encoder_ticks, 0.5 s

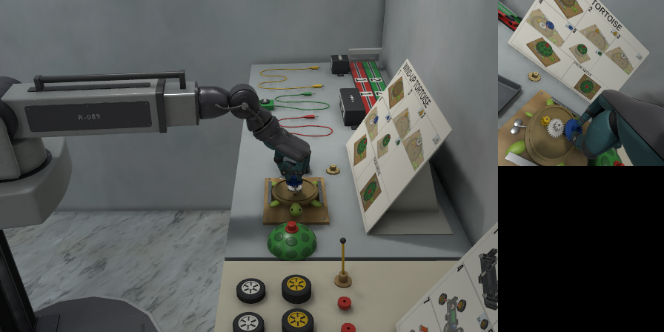R joints 5 88 50 -10 -52 17, 686 -63 84, -1 0 -100, 95 -31 -1, 0, tips 16 35 121, 16 60 122, 7 33 76, -8 29 69, -17 31 62. Torso joints 585. Base. Camera 442 -1079 744, 11 85 -51, 99 -16 -5
2102,3048,50,1935,1452,2241,0,16,35,121,16,60,122,7,33,76,-8,29,69,-17,31,62,585,0,0,2048

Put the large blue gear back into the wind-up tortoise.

2102,3042,49,1932,1463,2243,0,16,39,120,16,58,122,7,34,78,-9,29,69,-16,31,63,585,0,0,2048
